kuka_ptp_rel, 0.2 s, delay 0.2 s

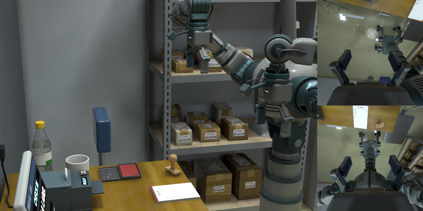R joints 141 18 -93 94 -48 98 -102, 384 -13 403, 0 0 -100, 0 -100 0, 96. L joints 7 117 23 121 125 -93 38, 345 359 310, 0 0 -100, 0 -100 0, 96. Torso joints 251. Base. Camera 1019 1247 694, -35 -89 -28, -93 37 0

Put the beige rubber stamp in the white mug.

R: PTP_REL {A1 0.04, A2 0.07, A3 0.03, A4 0.12, A5 0.03, A6 -0.02, A7 0.06}
L: PTP_REL {A1 0.10, A2 -0.02, A3 0.00, A4 0.09, A5 0.02, A6 -0.03, A7 0.07}
SET_base({forward 34.9, left 1.7, turn_left 1.84})
